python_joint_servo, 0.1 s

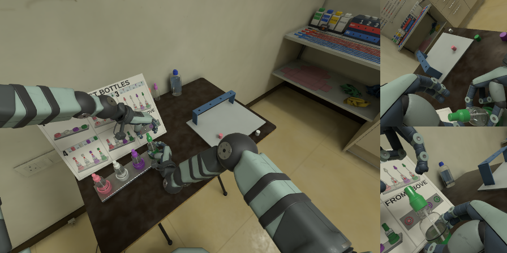R joints 89 -18 32 79 3 67 50, 548 163 53, 47 84 -25, 87 -49 0, 25, tips 14 18 105, 20 56 105, 6 56 105, -8 37 47. L joints 132 28 20 98 0 -20 -67, 549 166 156, 0 0 -100, -57 82 0, 42, tips 13 -12 104, 20 -67 105, 5 -67 105, -9 -34 55. Torso joints 664. Base. Head 0 48. Camera 133 2 659, 67 0 -75, 0 -100 0
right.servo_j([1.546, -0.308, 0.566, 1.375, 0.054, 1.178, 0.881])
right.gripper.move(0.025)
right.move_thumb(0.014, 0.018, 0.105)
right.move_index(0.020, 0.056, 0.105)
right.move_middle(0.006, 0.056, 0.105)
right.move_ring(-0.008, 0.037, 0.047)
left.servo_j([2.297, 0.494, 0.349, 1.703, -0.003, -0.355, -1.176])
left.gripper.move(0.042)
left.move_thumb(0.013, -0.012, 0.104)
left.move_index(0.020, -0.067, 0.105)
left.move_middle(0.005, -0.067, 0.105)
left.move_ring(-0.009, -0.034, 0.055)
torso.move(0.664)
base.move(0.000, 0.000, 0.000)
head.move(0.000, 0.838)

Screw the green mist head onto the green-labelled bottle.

right.servo_j([1.545, -0.309, 0.565, 1.371, 0.053, 1.176, 0.881])
right.gripper.move(0.010)
right.move_thumb(0.015, 0.047, 0.095)
right.move_index(0.019, 0.043, 0.101)
right.move_middle(0.005, 0.045, 0.101)
left.servo_j([2.280, 0.498, 0.355, 1.674, -0.008, -0.391, -1.167])
left.gripper.move(0.041)
left.move_thumb(0.013, -0.014, 0.104)
left.move_index(0.020, -0.065, 0.105)
left.move_middle(0.005, -0.065, 0.105)
